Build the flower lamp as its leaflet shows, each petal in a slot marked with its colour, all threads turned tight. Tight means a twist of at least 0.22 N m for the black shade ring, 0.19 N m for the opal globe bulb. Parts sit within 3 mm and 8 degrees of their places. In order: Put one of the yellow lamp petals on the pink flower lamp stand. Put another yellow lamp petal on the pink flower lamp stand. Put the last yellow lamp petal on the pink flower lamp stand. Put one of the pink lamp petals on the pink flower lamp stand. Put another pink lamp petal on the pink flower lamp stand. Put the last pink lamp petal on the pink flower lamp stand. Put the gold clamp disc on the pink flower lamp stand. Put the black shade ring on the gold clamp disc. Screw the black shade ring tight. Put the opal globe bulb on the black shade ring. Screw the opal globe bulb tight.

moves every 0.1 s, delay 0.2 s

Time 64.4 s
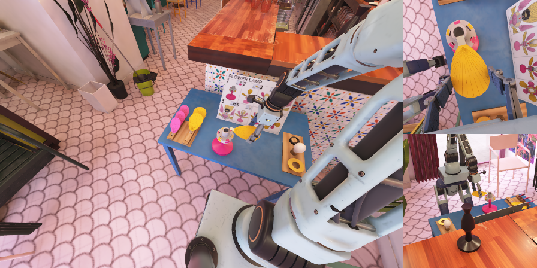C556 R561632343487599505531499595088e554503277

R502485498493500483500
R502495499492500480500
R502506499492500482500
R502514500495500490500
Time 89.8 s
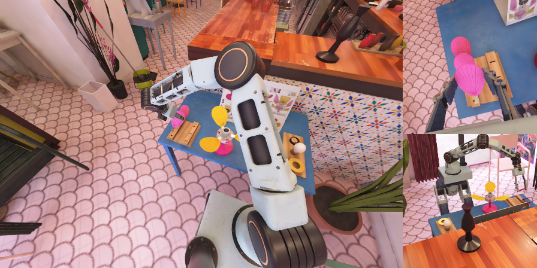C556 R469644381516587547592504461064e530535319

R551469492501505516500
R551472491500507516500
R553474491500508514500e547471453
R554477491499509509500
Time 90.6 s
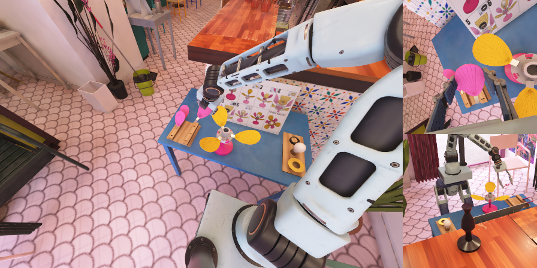C556 R511621374496587548577534445064e564510288

R558492491496513477500
R555500492497510480500
R545509493499507486500
R531520495499504492500
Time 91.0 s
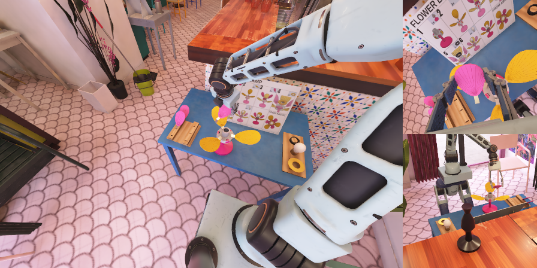C556 R536616369529586541570510429064e560506283

R517527497
R507525500
R502518500
R500509499
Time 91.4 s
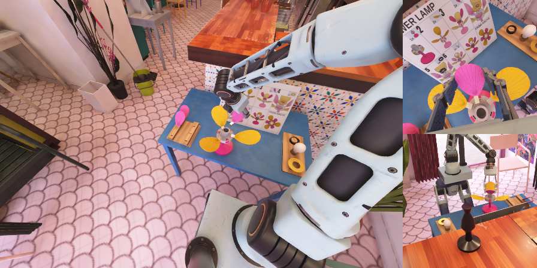C556 R551625367543583537566500425064e561510289

hold
R500500500
hold
hold
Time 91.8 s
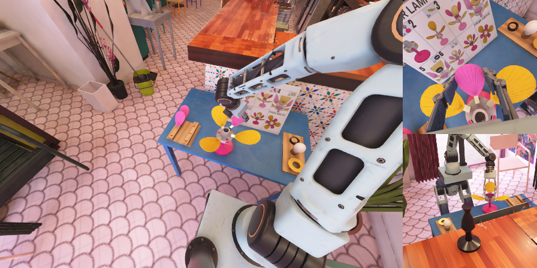C556 R551628367542582537566500425064e561511291

R500502501500500501500
R500505502
R500506501
R499506501e505505505
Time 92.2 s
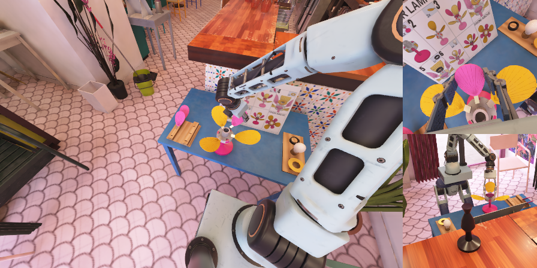C556 R551629367542583537566500425064e561511291

R499505500e505505505
R500506500e502503504
R500507499
R500509500
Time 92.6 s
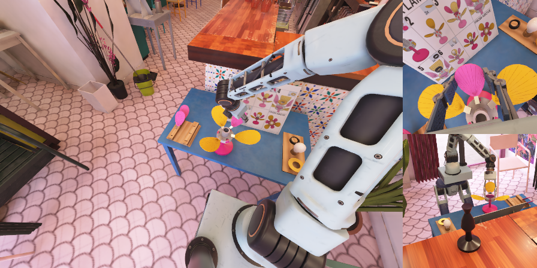C556 R550632367542583537566501425064e563513293

R499509500
R499509500
hold
hold
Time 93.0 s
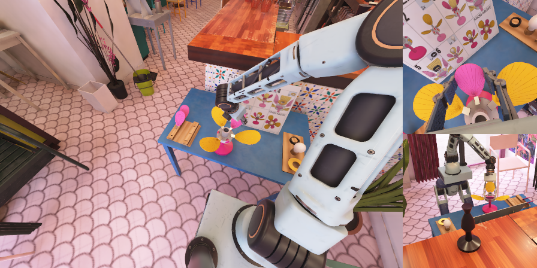C556 R550635367542583537566500425064e563514295

R500500500
hold
R500500500500500501512
hold
hold
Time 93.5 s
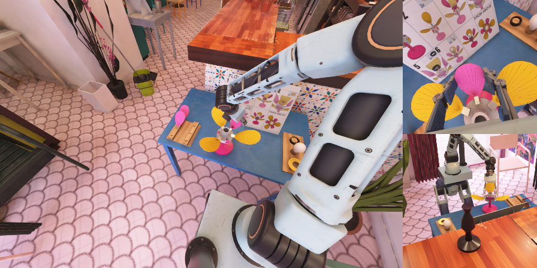C556 R550636367542583537566500425064e563515296

hold
hold
hold
R500494500
R498486500
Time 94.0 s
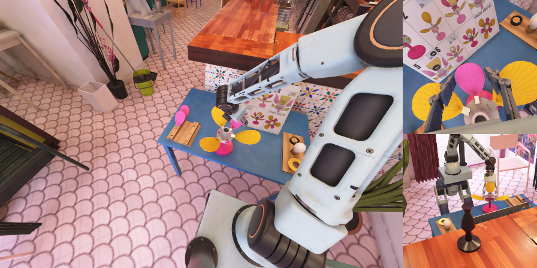C556 R550636367541583537566501425077e563515296

R491476501
R481470502500500502500
R464478504500497508500
R449490506501495516500e503497495
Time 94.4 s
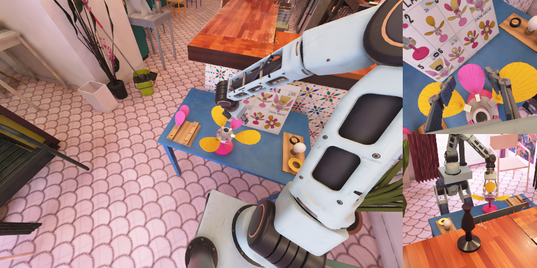C556 R549630367541583538566501425077e562512292

R442499508502492521500e511502499
R441503509503490523500
R441508512503490521500
R442512514503490515500
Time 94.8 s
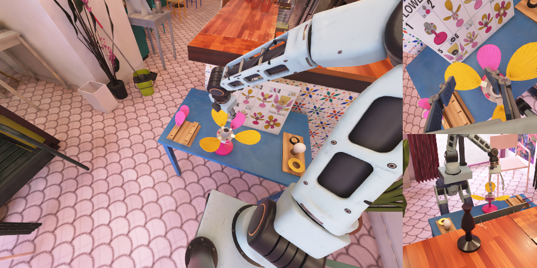C556 R529624370521589541570516430077e562510289

R443516516502491507500e491521534
R445519517501492500500e480526541
R447522519501491495500e469529544
R450523520501491491500e461531541
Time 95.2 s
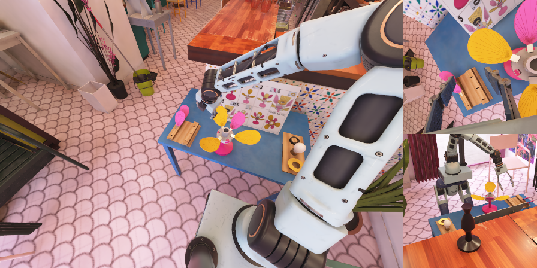C556 R501630377495589545574533442077e560519303

R450525521501492488500e452536539
R452526522501492485500e445540534
R457525520500492483500
R464522517500493483500
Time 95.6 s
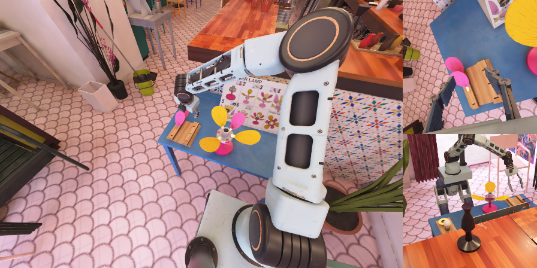C556 R482639384501589545584524451077e546530316

R476515511500495487500
R486509507500497491500
R494504504
hold
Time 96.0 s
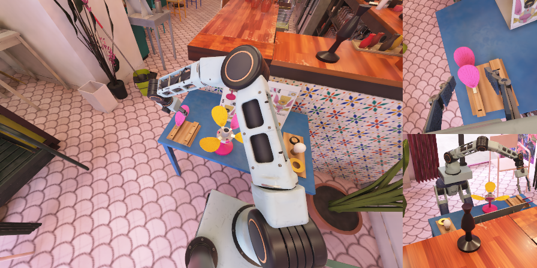C556 R467647391517588544591503459077e525546324

R501500500501500500500
hold
R500501501
R501507503
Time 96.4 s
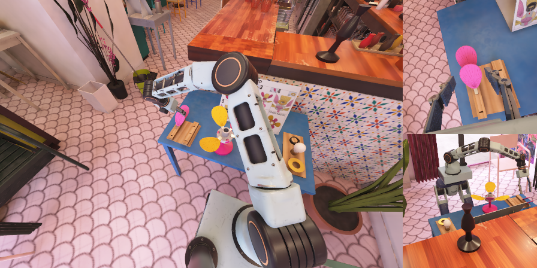C556 R465648393520587545592500460077e521548325

R501516504
R502525506501500500500
R503529507e498518507
R503526506e499518507
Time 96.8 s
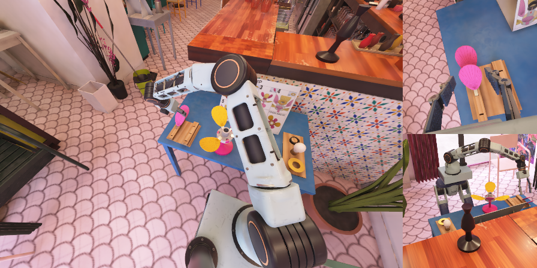C556 R466653394520587545592500460077e519552326

R502519505
R500510502
hold
hold
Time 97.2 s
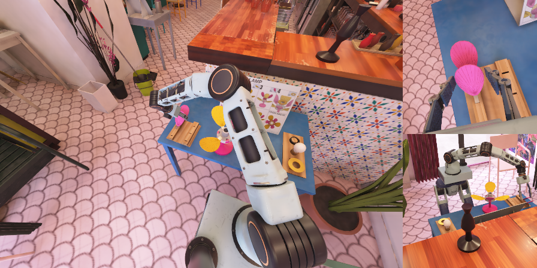C556 R467662396520587545592500460077e519557328

R501500500500500500482
hold
hold
hold
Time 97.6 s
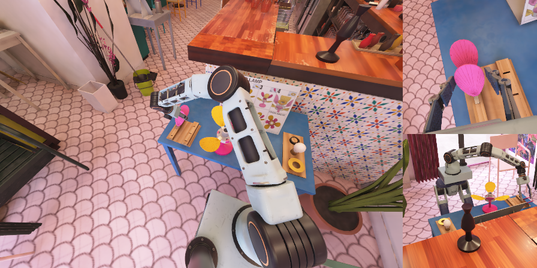C556 R467663396520587546592500460075e519557328

hold
hold
R500493500
R500486500
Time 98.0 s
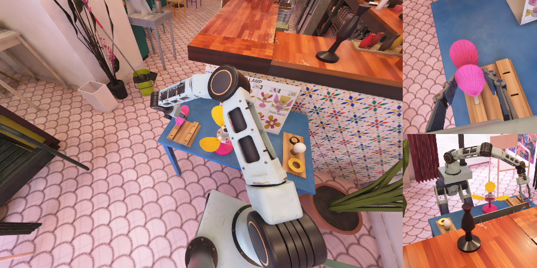C556 R467663396520587546592500460064e519557328

R500476500
R501469499500501501500
R508462493501507506500
R517461487503515511500e528465488
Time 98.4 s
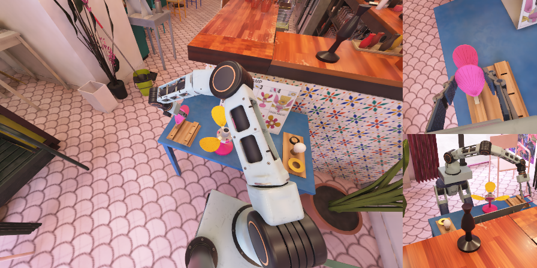C556 R467656396520587546592500460064e520554327

R520469485504525518500
R518478486504533523500
R515484488503536526500
R513487490503537526500
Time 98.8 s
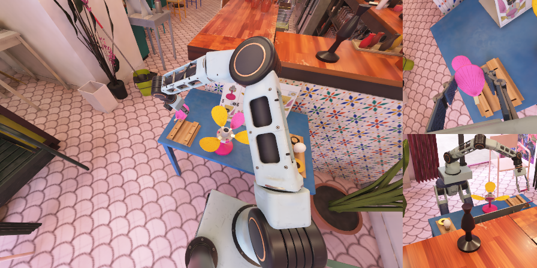C556 R473641391514588546575521438064e530540322

R512489491502536525500e521483488
R510490491500536525500
R510490492499537525500
R510490492499537525500
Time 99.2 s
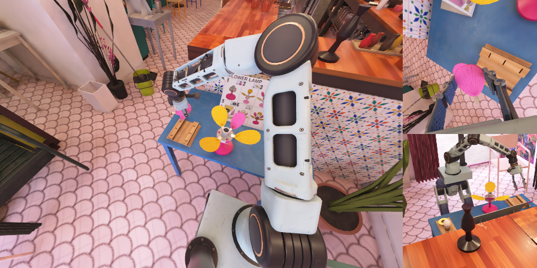C556 R479636386505589545520544412064e539530316

R510491493498537525500
R510492493497537525500e514486486
R510492492495537524500e514488487
R509493492494538524500
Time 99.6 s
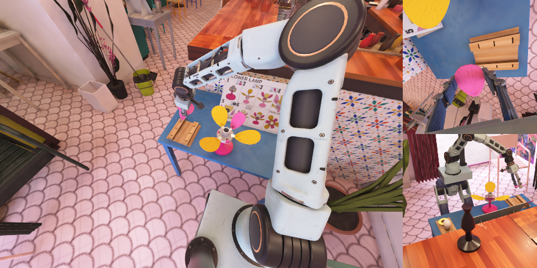C556 R483631383495590544455538419064e546523309

R509493493494537524500
R509493493493537523500
R510493492492537523500
R509494492491536522500
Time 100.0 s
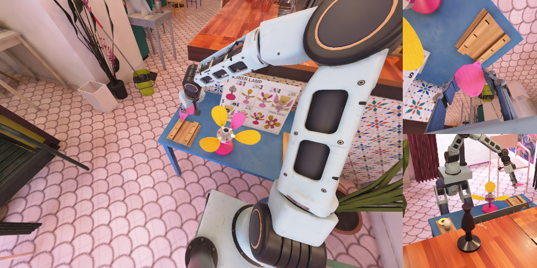C556 R487629380487590542410507457064e550517303

R510494493490536522500e510493487
R510494492489537522500e512494488
R511494492487536521500
R510495491486535522500
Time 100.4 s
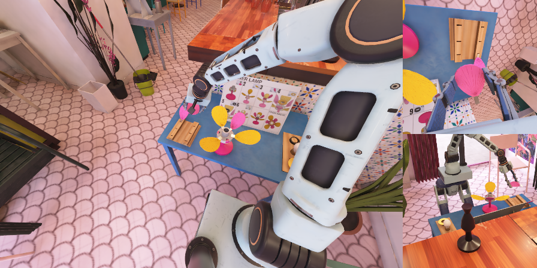C556 R492626376479590539405473512064e553512296

R511495491485535522500
R512495491483535522500
R512495490482533521500
R513496489480534521500
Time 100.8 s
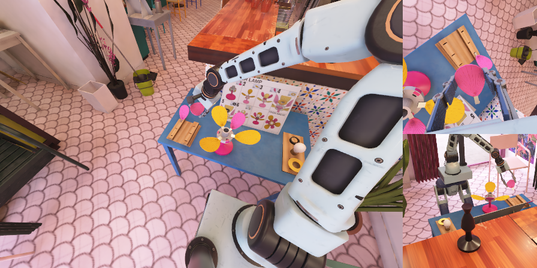C556 R496623372470589534438454564064e559511291

R514496488479533520500e527505494
R516496487477532519500
R519496486476530518500
R519498484478526516500
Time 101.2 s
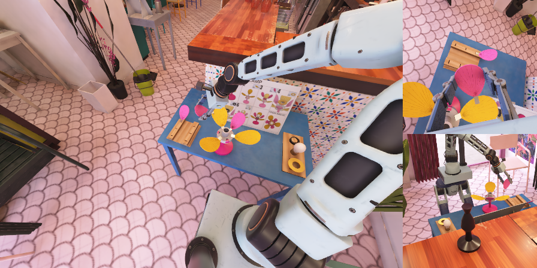C556 R502621367458587526494468595064e569512288

R519508485485518511500
R517518487491510506500
R510520492496504503500
R504516497
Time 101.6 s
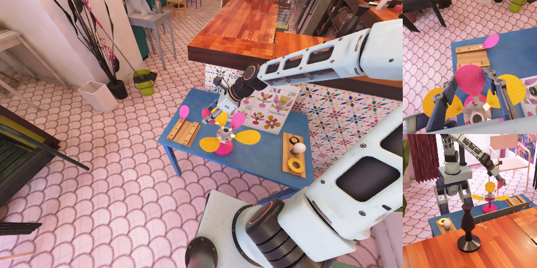C556 R510623361448583519530497595064e579514284

R501509500
hold
hold
hold
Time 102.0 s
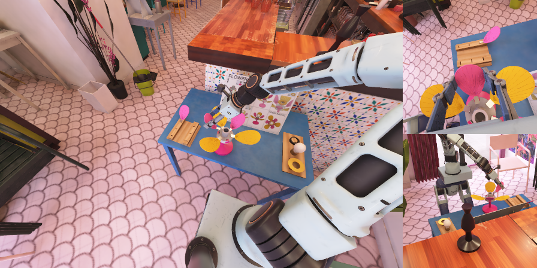C556 R512629359447583518532500595064e582517286

R500502499500500499500
R499503499
R499503499499500499500
R499504499499500499500
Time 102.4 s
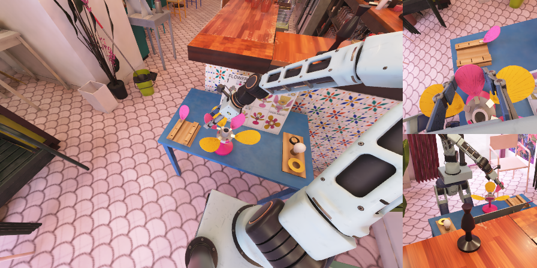C556 R512629359448583518532499595064e582517286

R499504500500500499500
R500505500
R500505500
R500506500
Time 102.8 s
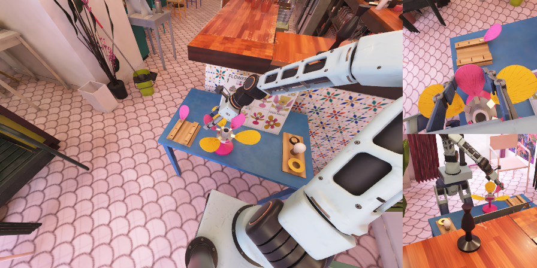C556 R511631359449584518532499595064e581517287

R500507500
R500509500
R500509500
R501508500
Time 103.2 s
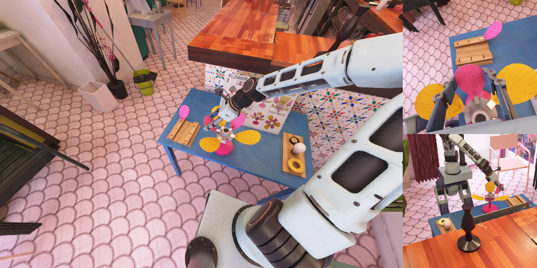C556 R512634359449584518532499595064e581518289

R501505499
hold
R500500500
hold
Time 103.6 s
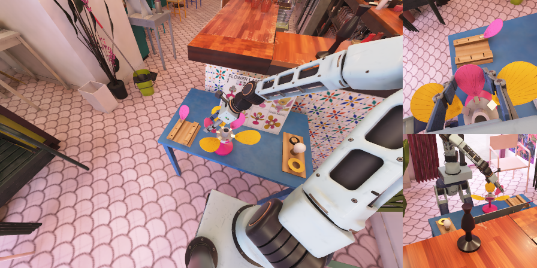C556 R512637359449584518532499595064e582519291

R500500500500500500513
hold
hold
hold
hold
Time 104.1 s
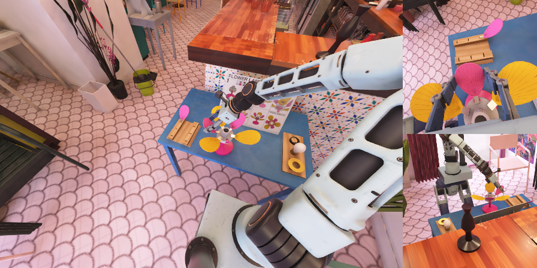C556 R512637359449584518532499595075e582519291

hold
R500493501
R499485501e499495492
R493474505e493490490
R485467511503498498500e482486491
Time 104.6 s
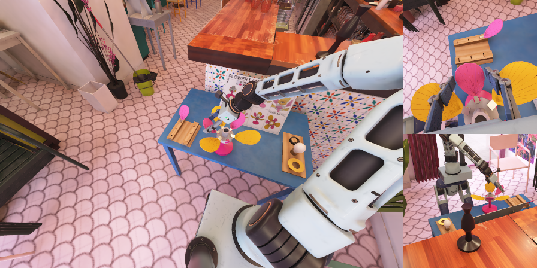C556 R512636359449584518532499595077e582519290

R473473520511491490500e464482498
R465482527520484482500
R465491528524478478500
R472497525523474477500
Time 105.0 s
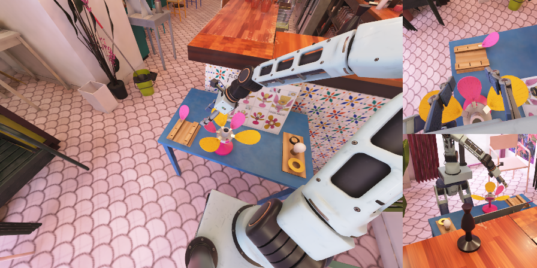C556 R506624364453586521527491596077e573513287

R477501523521470476500
R481505521517467476500
R484508519513464477500
R487510518510464479500e492515524
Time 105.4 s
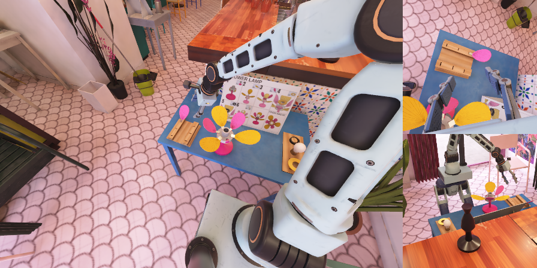C556 R493622375472589536481458589077e552509290

R488510517508463479500e498518526
R489510516507462480500
R490510515506462481500
R491510514505461481500
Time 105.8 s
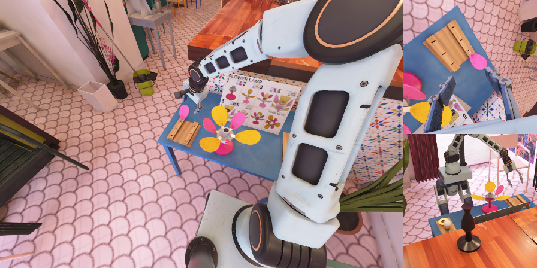C556 R487625383481591537426462556077e547515300

R492510513505461482500
R492510513504461482500
R493510513503461482500
R493510512503460483500e498524520
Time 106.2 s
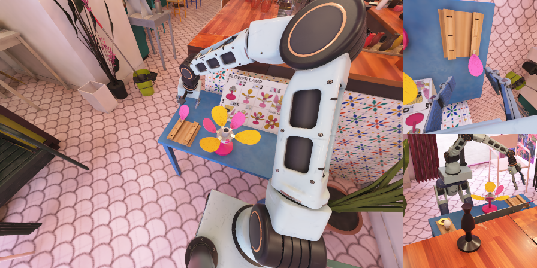C556 R482630390487593534401489494077e546526313

R494510512503460483500e498524519
R494510512502461484500
R493510511501459484500
R495510511500460484500
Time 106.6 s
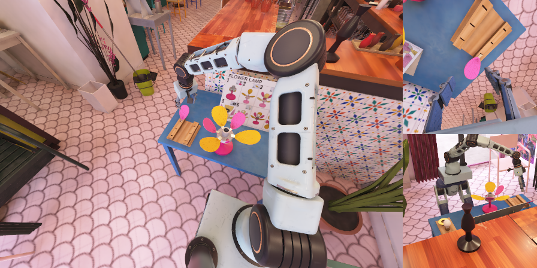C556 R480634395492595531417511445077e545534319

R495509510500459485500
R495510510500459486500
R495510510499459486500e490523511
R494510510499459486500e488524511
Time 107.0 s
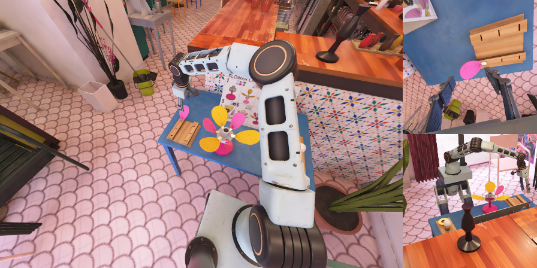C556 R477639400498596527476525406077e541546326

R495510510498459486500e486523509
R495509510497459487500e485521506
R496509510497459488500e484520506
R496509509497460488500e484521505
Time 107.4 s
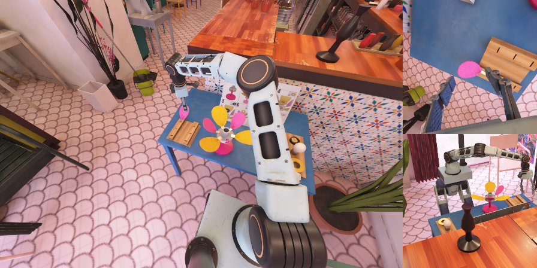C556 R475642404502597523533521408077e536554330

R496508508497464490500
R497507506497470492500
R498504505498479494500
R498502503499487497500
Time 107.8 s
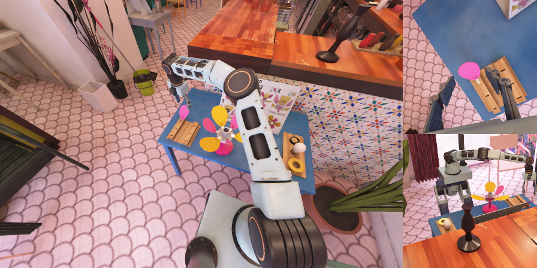C556 R473646408506598519581507441077e529563332

R499501502499494499500
hold
hold
R500500499
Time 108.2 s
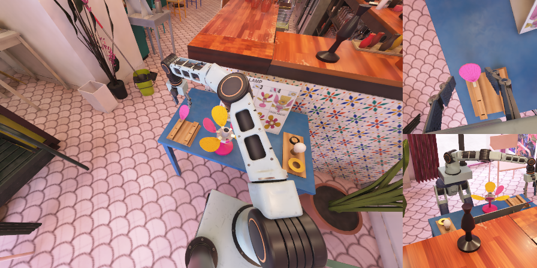C556 R472647409507598518592500461077e526566332

hold
hold
R500508501501500500500
R500517501501500499500
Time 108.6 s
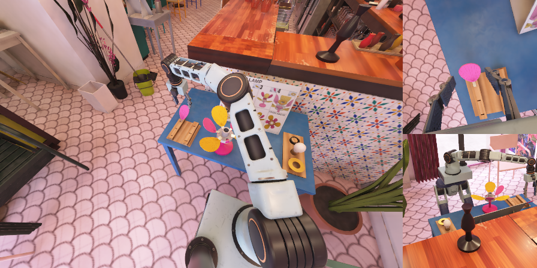C556 R472647409507598518592500461077e526566332

R500527502
R500531503
R500527503
R501521502
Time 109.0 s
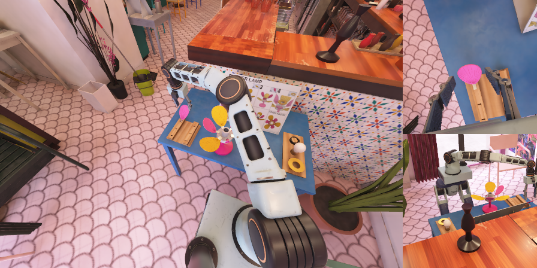C556 R472654410508598519592500461077e525569333

R501510501
R500504500
hold
R500500500500500500482
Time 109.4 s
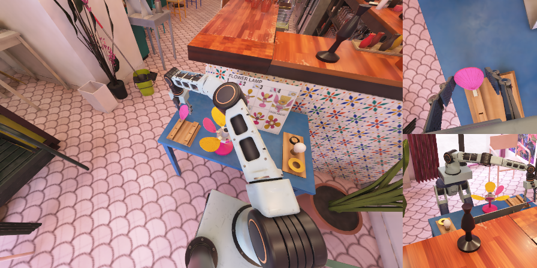C556 R473663410508598518592500461077e523574333

hold
hold
hold
hold
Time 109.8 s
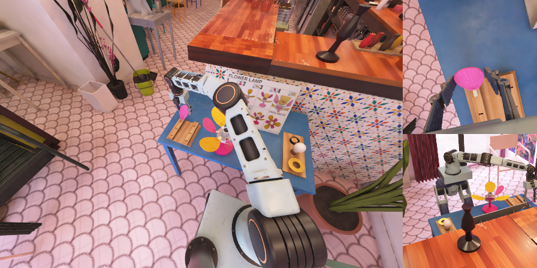C556 R473663410508598519592500461065e523574334

hold
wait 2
R500493500
R500485500
R500475500
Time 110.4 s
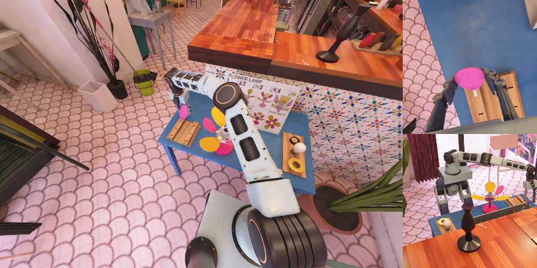C556 R473663410508598519592500461065e524574334

R502469498e508485498
R511460492501502501500
R523458485503506503500
R532459479507512506500
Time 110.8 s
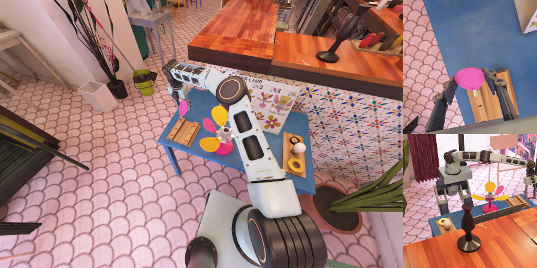C556 R473651410508598519592500460065e525569333

R536463476509519509500
R538466474511526514500e557445468
R538466474512531517500e552446459
R535469475512533520500
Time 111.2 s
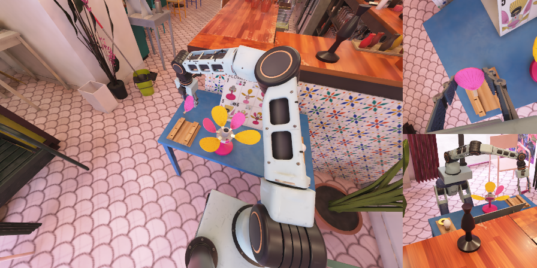C556 R489633399502594533576521438065e553540323

R533472476510534522500
R530477475507533523500
R529479474505534524500
R527482473503534524500e501466448
